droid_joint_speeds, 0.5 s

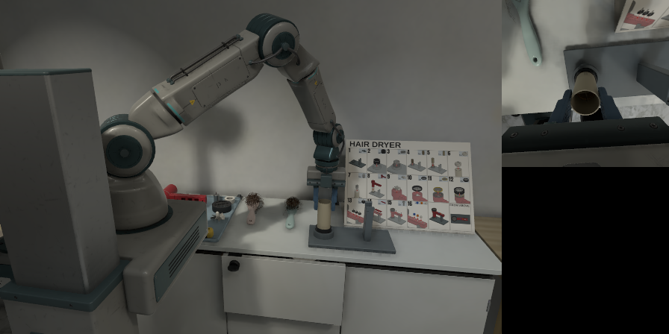R joints 60 53 19 92 -24 38 -30, 443 -407 111, 1 0 -100, 2 -100 0, 40. Torso joints 585. Base. Camera -568 -400 557, 93 20 -31, 21 -98 -2

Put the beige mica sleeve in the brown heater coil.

[-0.01, 0.06, -0.01, -0.02, -0.03, -0.04, 0.02, 0.69, 0.001, 0.000, 0.000, 0.000]
